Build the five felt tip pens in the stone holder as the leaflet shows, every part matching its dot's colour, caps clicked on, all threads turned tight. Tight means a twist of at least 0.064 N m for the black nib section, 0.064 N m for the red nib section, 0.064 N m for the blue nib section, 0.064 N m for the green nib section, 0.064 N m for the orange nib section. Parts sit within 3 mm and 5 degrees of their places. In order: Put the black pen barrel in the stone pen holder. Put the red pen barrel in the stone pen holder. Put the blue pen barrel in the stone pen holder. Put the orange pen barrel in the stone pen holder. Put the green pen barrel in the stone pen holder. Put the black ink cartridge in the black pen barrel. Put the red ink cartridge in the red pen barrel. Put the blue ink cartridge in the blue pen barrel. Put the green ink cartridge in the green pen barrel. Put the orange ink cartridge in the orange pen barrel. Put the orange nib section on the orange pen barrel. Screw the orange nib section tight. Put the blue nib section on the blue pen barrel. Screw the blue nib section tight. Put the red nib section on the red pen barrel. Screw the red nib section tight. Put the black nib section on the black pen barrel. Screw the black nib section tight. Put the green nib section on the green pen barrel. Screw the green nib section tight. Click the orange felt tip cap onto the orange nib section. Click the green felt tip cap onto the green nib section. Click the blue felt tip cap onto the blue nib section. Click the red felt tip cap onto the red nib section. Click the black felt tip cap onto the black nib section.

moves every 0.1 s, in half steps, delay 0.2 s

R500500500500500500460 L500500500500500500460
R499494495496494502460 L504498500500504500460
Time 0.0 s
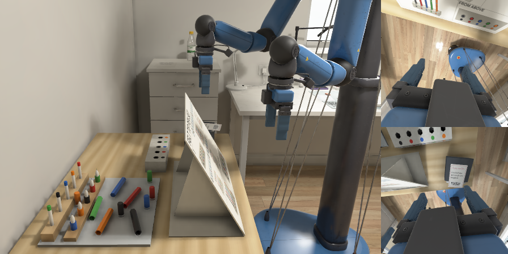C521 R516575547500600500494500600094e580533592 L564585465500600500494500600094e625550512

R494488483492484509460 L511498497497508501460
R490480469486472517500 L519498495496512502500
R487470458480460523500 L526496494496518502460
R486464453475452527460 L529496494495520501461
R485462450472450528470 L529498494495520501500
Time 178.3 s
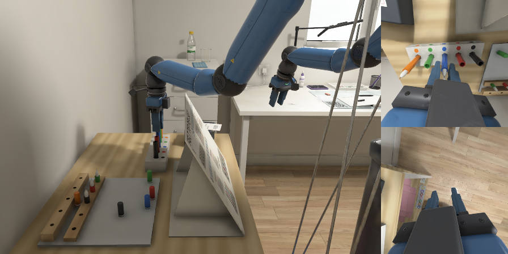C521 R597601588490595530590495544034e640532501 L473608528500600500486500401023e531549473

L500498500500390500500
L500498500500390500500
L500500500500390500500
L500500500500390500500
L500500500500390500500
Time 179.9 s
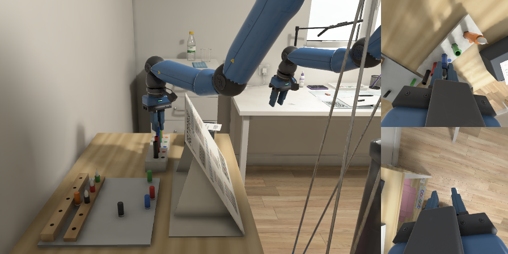C521 R597601588490595530590495544034e640532501 L473608528500600500584500554015e531548473

L501500498500598500500
L500500500500612500500
L500500500500614500500
L500500500500614500500
L500500500500614500500
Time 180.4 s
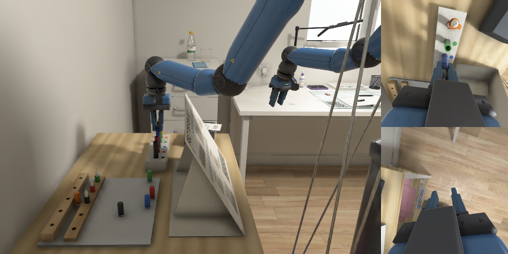C521 R597601588490595530590495544034e640532501 L473608528500600500597500477015e531548473

L500500500500614500500
L500500500500616500500
L500500500500616500500
L500500500500614500500
L500500500502614501500
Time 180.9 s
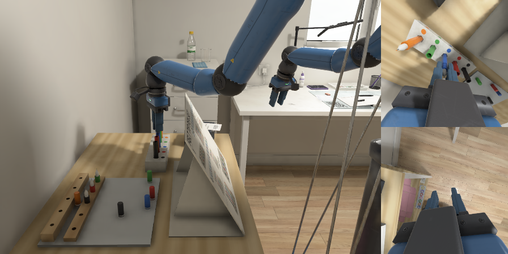C521 R597601588490595530590495544034e640532501 L473608528500600500524500403015e531548473

L500500500502606501510
L500500500500566500508
L500500500500524500500
hold
L500498500500492500500
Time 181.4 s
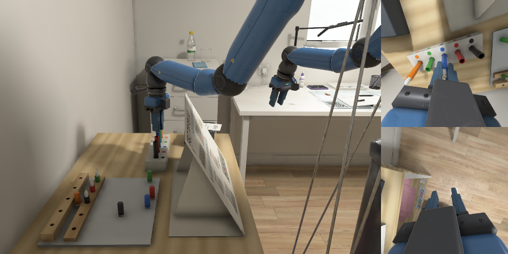C521 R597601588490595530590495544034e640532501 L473608528500600500452500412025e531548473

L500498500500452500500
L501500498500410500500
L501500498500392500500
L500498500500390500500
L500498500500390500500
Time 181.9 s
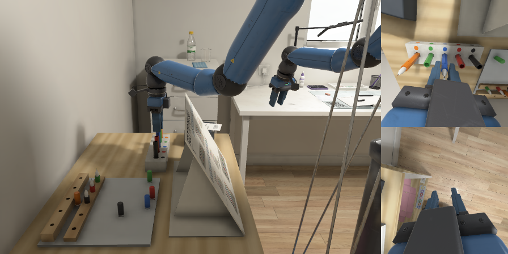C521 R597601588490595530590495544034e640532501 L473608528500600500496500400023e531548473

L500500500500390500500
L500500500500390500500
L500500500500390500500
L500498500500390500500
L501498498500390500500
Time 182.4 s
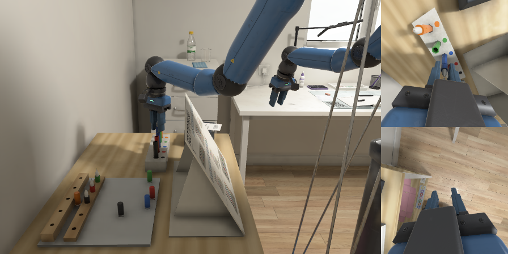C521 R597601588490595530590495544034e640532501 L473608528500600500590500457023e531548473

L501500498500390500500
L500500500500396500484
L500500500500426500500
L500498500500460500500
L500500500500482500500
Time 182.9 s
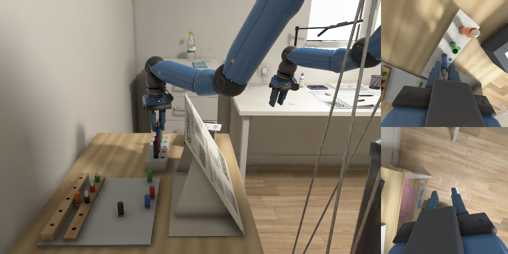C521 R597601588490595530590495544034e640532501 L473608528500600500590500544023e531549473

hold
hold
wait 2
L500500500500550500500
L500500500500598500500
L500500500500614500500
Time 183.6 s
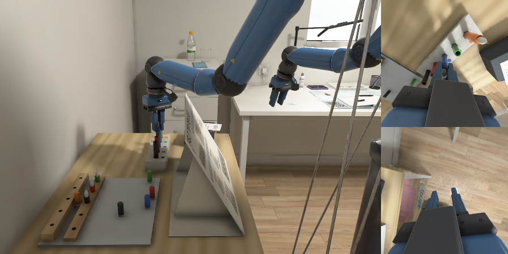C521 R597601588490595530590495544034e640532501 L473608528500600500584500555015e531549473

L500500500500614500500
L500500500500614500500
L500500500500614500500
L500500500500616500500
L500500500500614500500
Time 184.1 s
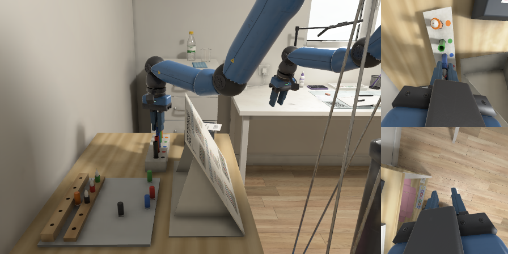C521 R597601588490595530590495544034e640532501 L473608528500600500590500457015e531548473

L500500500500614500500
L500500500502616501500
L500500500503616499500
L500500500501606498510
L500500500500566500508
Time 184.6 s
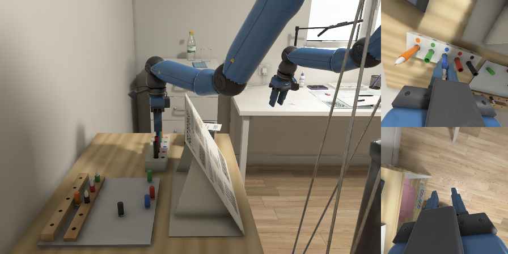C521 R597601588490595530590495544034e640532501 L473608528500600500491500400015e531548473

hold
hold
hold
hold
L500500500500492500500
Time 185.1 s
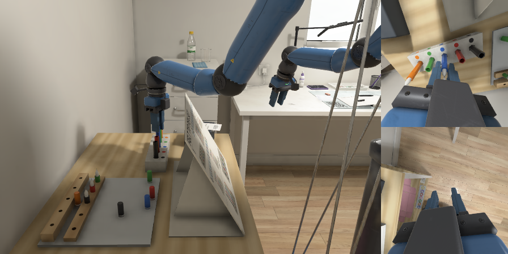C521 R597601588490595530590495544034e640532501 L473609528500600500452500412023e531548473

L500498500500454500500
L500498500500412500500
L501500498500392500500
L501500498500390500500
L500498500500390500500
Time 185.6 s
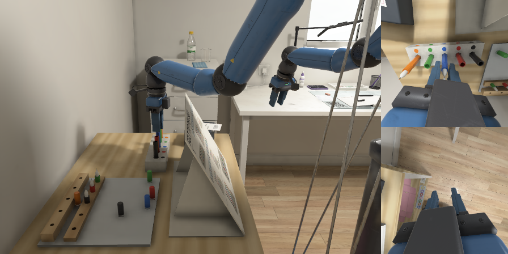C521 R597601588490595530590495544034e640532501 L473608528500600500486500401023e531548473

L500498500500390500500
L500500500500390500500
L500500500500390500500
L500500500500390500500
L501500498498390499500
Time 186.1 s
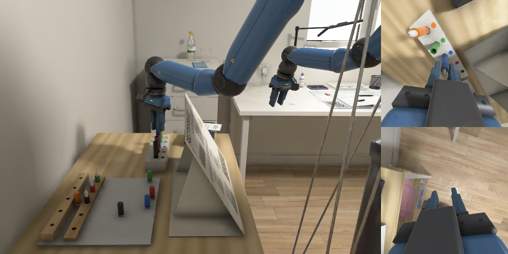C521 R597601588490595530590495544034e640532501 L473609528500600500585500448023e531549473

L503498499498390499500
L500498500500396500484
L500500500500426500500
L500500500500460500500
L500498500500482500500
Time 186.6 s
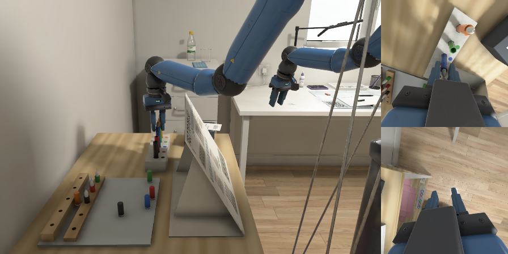C521 R597601588490595530590495544034e640532501 L473608528500600500593500537023e531548473

hold
hold
hold
hold
hold
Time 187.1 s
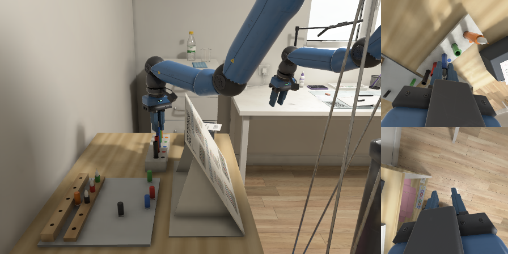C521 R597601588490595530590495544034e640532501 L473608528500600500584500554015e531548473

L500500500500548500500
L500500500500598500500
L500500500500614500500
L500500500502614501500
L500500500502614501500
L500500500500614500500
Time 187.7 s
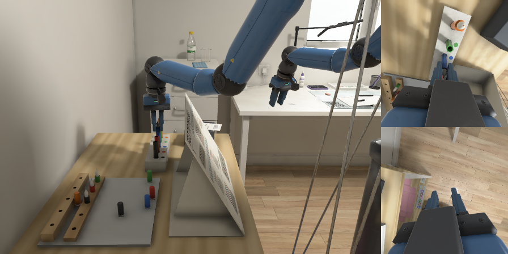C521 R597601588490595530590495544034e640532501 L473608528501600500599499488015e531548473

L500500500500614500500
L500500500502616501500
L500500500502616501500
L500500500500614500500
L500500500501614498500
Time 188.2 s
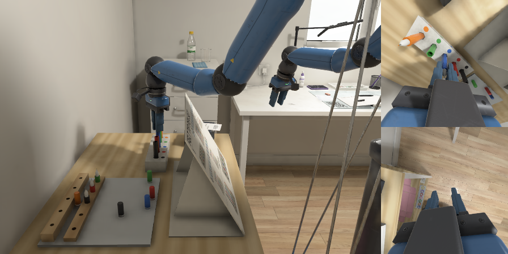C521 R597601588490595530590495544034e640532501 L473609528500600500544500410015e531548473

L500500500503606499510
L500500500502566501508
L502500501500522500500
hold
hold
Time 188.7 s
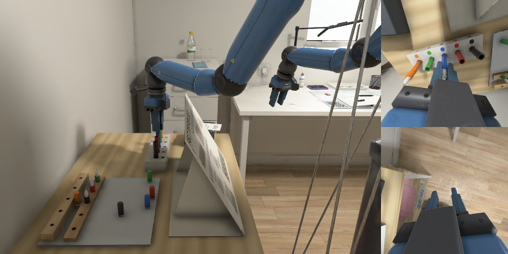C521 R597601588490595530590495544034e640532501 L473609528500600500453500412015e531549473

hold
L498500499500492500500
L499500497500454500500
L501498498500412500500
L502498501500392500500
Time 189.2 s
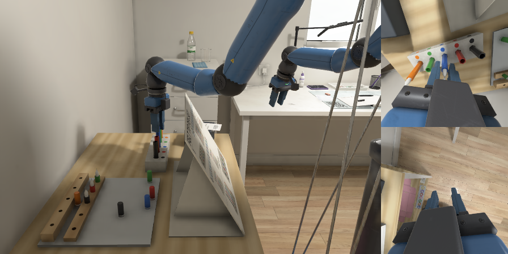C521 R597601588490595530590495544034e640532501 L473609528500600500459500409023e531548473

L500500500500390500500
L500500500500390500500
L500500500500390500500
L500498500500390500500
L501498498500390500500
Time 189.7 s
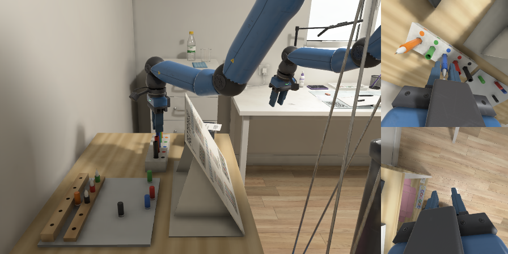C521 R597601588490595530590495544034e640532501 L473609528500600500556500417023e531548473

L501500498500390500500
L500500500500390500500
L500500500498390499500
L500498500498396499484
L500498500500426500500
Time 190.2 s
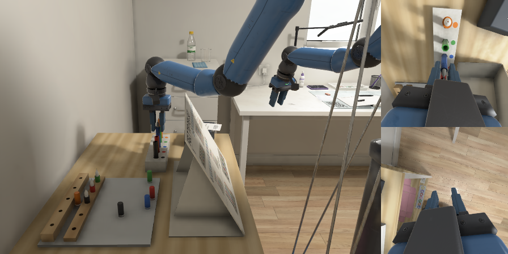C521 R597601588490595530590495544034e640532501 L473609528500600500600500508023e531548473

L500500500500458500500
L501500498500482500500
hold
hold
hold
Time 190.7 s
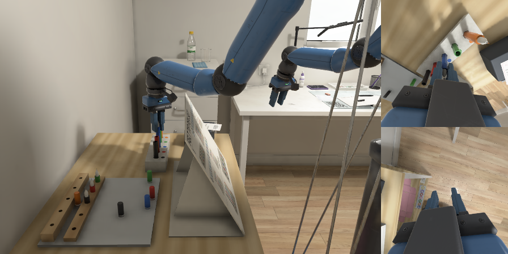C521 R597601588490595530590495544034e640532501 L473609528500600500584500555015e531548473

hold
L500500500500548500500
L500500500500598500500
L500500500500614500500
L500500500500614500500
L500500500500614500500
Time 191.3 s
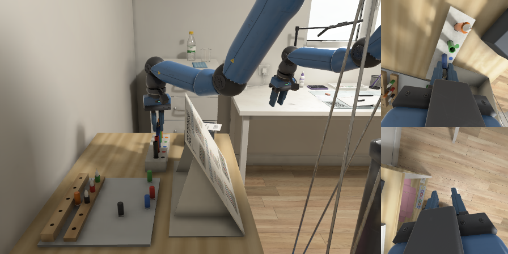C521 R597601588490595530590495544034e640532501 L473609528500600500600500499015e531548473

L500500500502614501500
L500500500502614501500
L500500500500616500500
L500500500500616500500
L500500500501614498500
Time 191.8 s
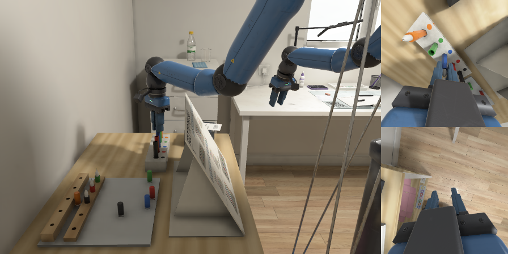C521 R597601588490595530590495544034e640532501 L473609528500600500545500410015e531548473

L500500500501614498500
L500500500500606500510
L502500501502566501508
L502498501501524498500
hold
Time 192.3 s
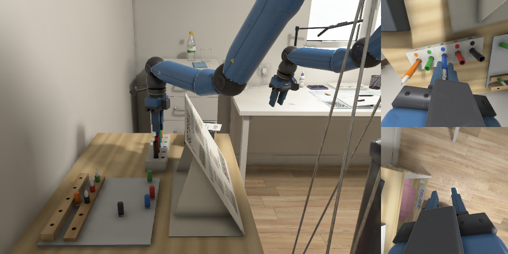C521 R597601588490595530590495544034e640532501 L473609528500600499456499410015e531548473

L498500499500492500500
L501500498500456500500
L501500498500418500500
L500500500500402500500
L500500500500400500500
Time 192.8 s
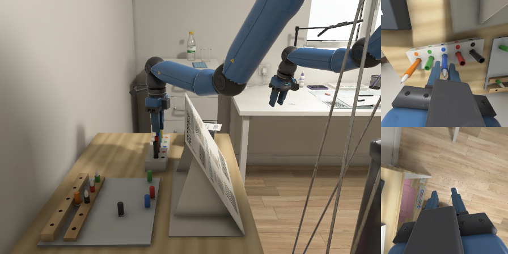C521 R597601588490595530590495544034e640532501 L473609528500600500474500404023e531548473

L500498500499400502500
L500498500499398502500
L500500500500398500500
L501500498500404500484
L501498498500432500500
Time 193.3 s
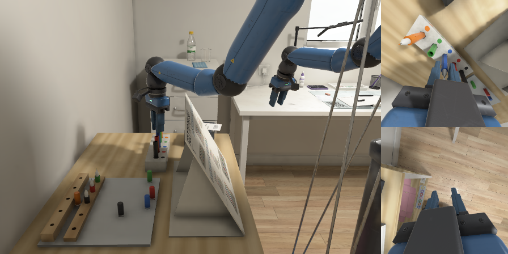C521 R597601588490595530590495544034e640532501 L473609528500600500565500424023e531549473

L500498500500462500500
L500500500500484500500
L500500500500496500500
hold
hold
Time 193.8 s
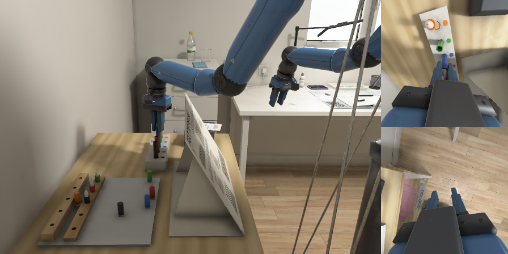C521 R597601588490595530590495544034e640532501 L473609528500600500591500459015e531548473

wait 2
L500500500500546500500
L500500500500592500500
L500500500500606500500
L500500500500606500500
L500500500502608501500
L500500500503608499500
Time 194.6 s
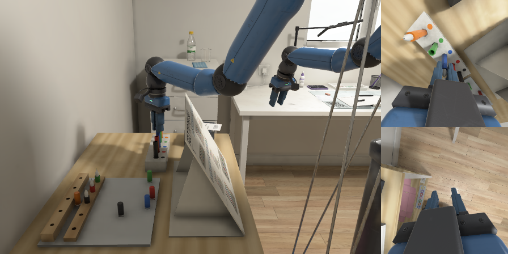C521 R597601588490595530590495544034e640532501 L473609528500600499548499412015e531548473

L500500500500608500500
L500500500500602500500
L500500500500564500500
hold
hold
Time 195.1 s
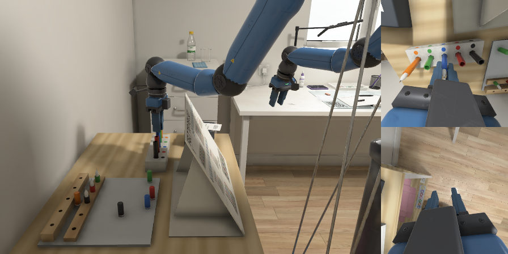C521 R597601588490595530590495544034e640532501 L473609528500600500456500410015e531548473

hold
L500500500500502500511
hold
hold
hold
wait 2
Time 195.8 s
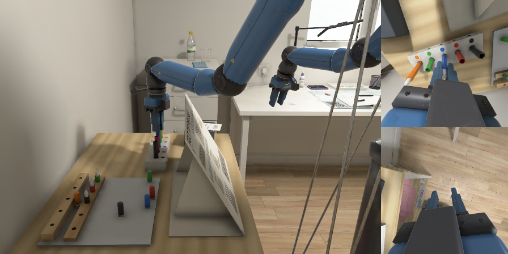C521 R597601588490595530590495544034e640532501 L473609528500600500453500412025e531548473

hold
hold
L500482500500500500508
L500464500
L500454500
L501454498
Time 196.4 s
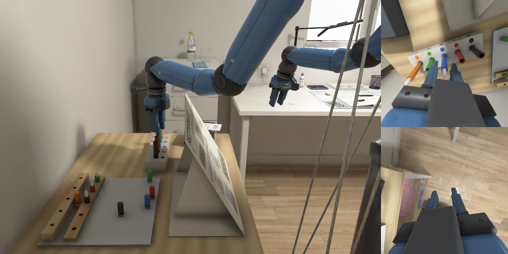C521 R597601588490595530590495544034e640532501 L473608528500600500452500412034e531548473

L498456495500496500500
L494464490500488500500
L486476479499472497500
L477488466497456496500
L470498458496446498500
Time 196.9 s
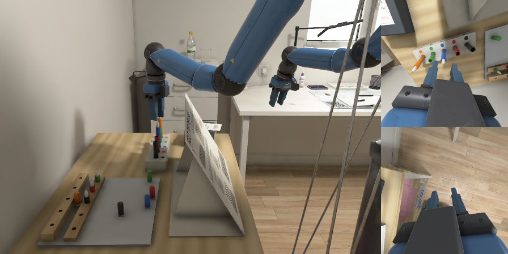C521 R597601588490595530590495544034e640532501 L472595527500600500459500409034e530548473

L465502453496442498500
L465504449496440498500
L465504449496438498500
L465504449496438498500
L463504448496440498500
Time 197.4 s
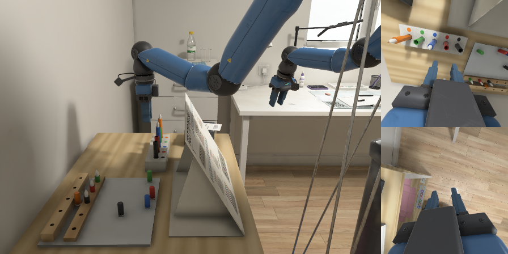C521 R597601588490595530590495544034e640532501 L463595514503600498511498401034e525547469

L463506448496440500500
L462506447496438500500
L462506445496440500500
L463506444496440500500
L465508445496438500500
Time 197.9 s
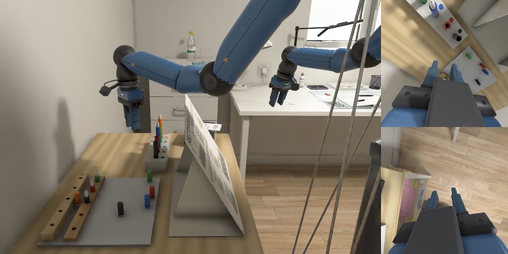C521 R597601588490595530590495544034e640532501 L453597500506600497565494424034e519546464

L465508445495440502500
L466510443495440502500
L468514444495438502500
L470516445496438503500
L471518445497440505500
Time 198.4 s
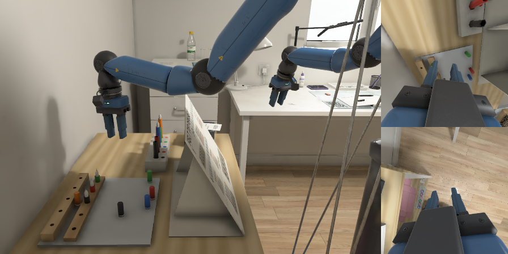C521 R597601588490595530590495544034e640532501 L443600484507600497596492474034e513543459

L473520446497440505500
L475524447497440505500
L475526447499440506500
L477530448499440506500
L479532453499444506500
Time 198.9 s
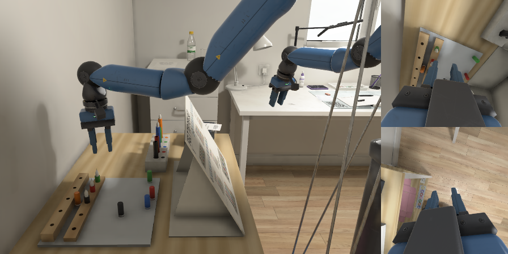C521 R597601588490595530590495544034e640532501 L436605471505600498596495527034e510542454

L482534460501450507500
L487532471502464505500
L493526483501480503500
L497514492499492502500
hold
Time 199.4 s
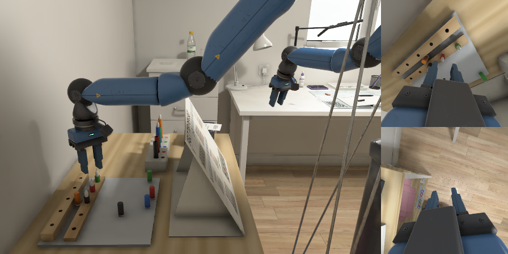C521 R597601588490595530590495544034e640532501 L430615459501600500571500570034e507541449

L502500501500500500500
hold
L500502500
L500516500
L500532500
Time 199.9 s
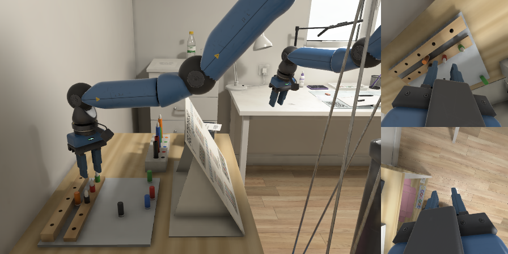C521 R597601588490595530590495544034e640532501 L430616458500600500570500572034e507541449

L500542500
L500544500
L500540500
L500532500
L500518500
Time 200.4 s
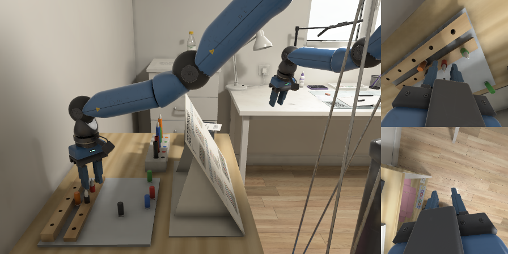C521 R597601588490595530590495544034e640532501 L430627458500600500570500572034e502536450

hold
hold
L503498499500500500466
hold
L500500500
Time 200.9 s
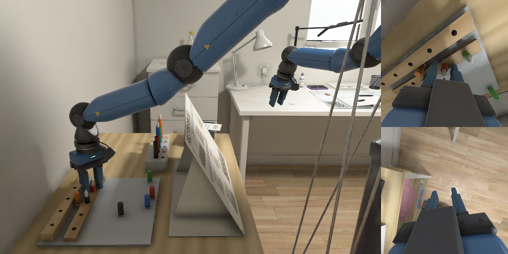C521 R597601588490595530590495544034e640532501 L430630458500600500570500572034e500534450

hold
hold
hold
L500496500
L500480500
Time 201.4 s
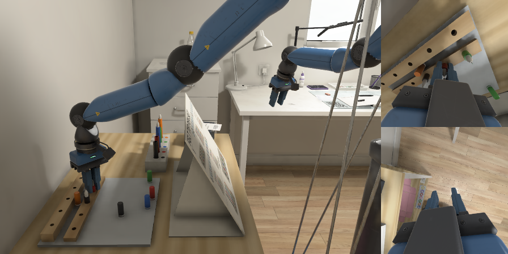C521 R597601588490595530590495544034e640532501 L430630458500600500570500572015e501534450

L503462504
L513452520497500496500
L521446539495502493500
L529446562494502490500
L538448577492504489500
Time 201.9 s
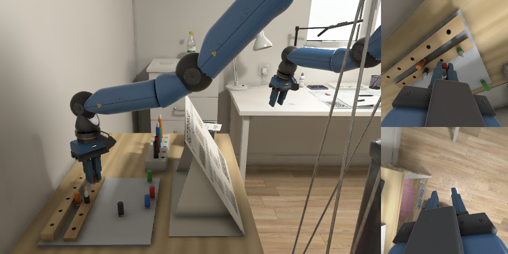C521 R597601588490595530590495543034e640532501 L431621461502600499570500571015e506539450

L543450584491504491500
L545450585493502492500
L548452582496502496500
L553458582497504496500
L560464581498504499500
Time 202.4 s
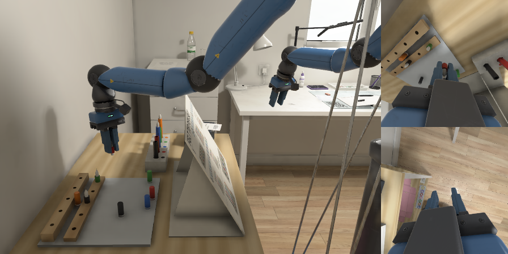C521 R597601588491595530590495543034e640532501 L444605485508599491572500569015e513543462

L563470581502504501500
L568484579505504503500
L572494576506504505500
L572504570509504509500
L568514561513502509500
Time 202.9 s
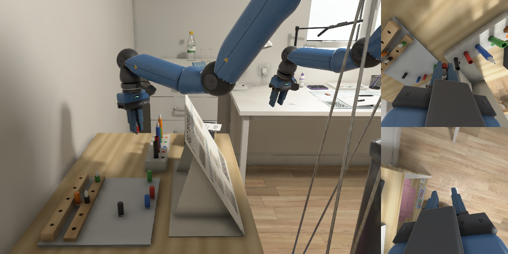C521 R597601588491595530590495543034e640532501 L460599505506599492575501567015e522547467

L549522540511502505500
L526524520505502503500
L510516507504500502500
hold
L500500500
